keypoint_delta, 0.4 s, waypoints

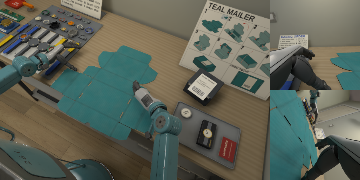R 62 620 349, 13 79 60, -69 -36 63, 96, tips 13 -11 123, 21 106 124, 4 106 125. L -263 622 552, 73 66 17, -9 33 -94, 96, tips 18 11 123, 21 -106 124, 4 -106 125. Base. Camera 652, 3 86 52, 100 -4 0

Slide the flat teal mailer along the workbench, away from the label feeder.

R494503484498501500500499501t509497500 L499504492496502496504501495t490507496 B500500500
